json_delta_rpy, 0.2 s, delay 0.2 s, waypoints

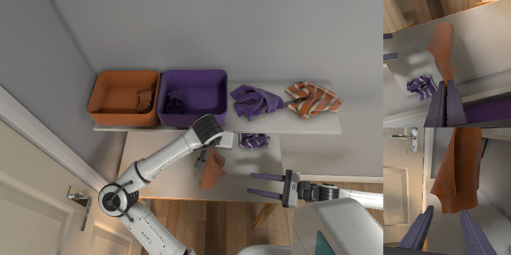R 398 71 939, 23 92 -31, 97 -24 0, 52. L 464 224 1123, 31 -2 -95, 13 99 2, 3. Base. Camera 61 202 1923, 51 11 -86, 6 -99 -8

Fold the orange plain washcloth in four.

{"right": {"position": {"x": 0.0, "y": -0.1, "z": 0.0}, "rotation": {"roll": -0.1, "pitch": -0.1, "yaw": -0.3}}, "left": {"position": {"x": -0.1, "y": -0.1, "z": 0.1}, "grip": 0.04}, "base": {"forward": 0.1, "left": 0.0, "turn_left": 0.0}}
